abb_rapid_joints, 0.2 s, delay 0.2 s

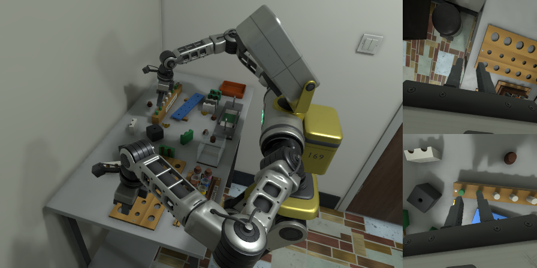R joints 111 41 -120 82 -76 66 22, 556 -243 103, 19 6 -98, 25 -97 -1, 27. L joints 125 73 -116 107 -84 85 33, 436 361 170, 21 -1 -98, 0 -100 1, 27. Torso joints 387. Base. Camera 179 792 833, 13 -76 -64, -97 -22 6
T_ROB_R: MoveAbsJ [110.8,40.8,-119.7,82.3,-76.0,66.0,22.1], vmax, fine, tool0;
T_ROB_R: g_MoveTo 26.7;
T_ROB_L: MoveAbsJ [125.4,72.7,-115.6,107.2,-84.1,84.6,32.6], vmax, fine, tool0;
T_ROB_L: g_MoveTo 27.3;
Set_torso [386.6];
Set_base [0.0,0.0,0.0];

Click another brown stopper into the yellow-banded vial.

T_ROB_R: MoveAbsJ [103.0,37.5,-116.7,57.7,-71.8,68.1,4.1], vmax, fine, tool0;
